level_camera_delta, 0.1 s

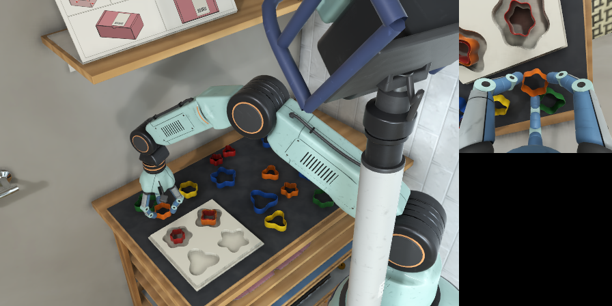R -218 905 906, 0 100 0, -98 0 19, 44, tips 0 -32 146, 26 15 146, -26 14 146. Base. Camera 1823, -2 62 79, 100 3 0

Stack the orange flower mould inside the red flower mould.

R503486495500496500485t500503499i496497499m504497498 B500500500
